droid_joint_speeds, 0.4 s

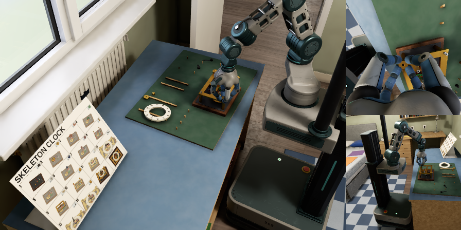R joints 68 -117 21 114 1 44 106, 370 113 105, 0 0 -100, 55 -84 0, 19, tips 0 -18 157, 18 0 157, 0 19 157, -19 0 157. Torso joints 524. Base. Camera -13 1253 1139, 35 -62 -70, -87 -49 0

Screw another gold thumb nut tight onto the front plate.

[0.15, -0.11, 0.05, -0.07, -0.01, 0.00, 1.97, 0.98, 0.000, 0.000, 0.000, 0.000, 0.000, 0.000, 0.000, 0.000, 0.000, 0.000, 0.000, 0.000, 0.001, 0.000, 0.000, 0.000]
